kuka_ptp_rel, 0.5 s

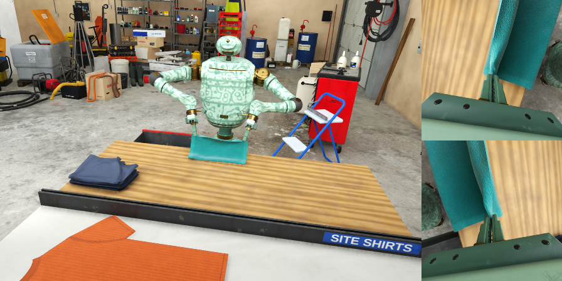R joints 95 46 -114 120 67 -59 12, 468 -141 952, 42 26 -87, 90 1 43, 4. L joints 56 51 -67 121 72 -83 -3, 469 167 954, 43 -25 -87, -90 -1 -44, 3. Torso joints 374. Base. Camera 2214 216 1697, -91 -13 -40, -16 99 3

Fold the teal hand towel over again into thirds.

R: PTP_REL {A1 -8.72, A2 2.25, A3 -0.20, A4 7.75, A5 -18.22, A6 -6.37, A7 12.53}
R: GRIP(2.2)
L: PTP_REL {A1 -9.38, A2 3.45, A3 -1.82, A4 8.22, A5 -18.18, A6 3.71, A7 5.55}
L: GRIP(2.2)
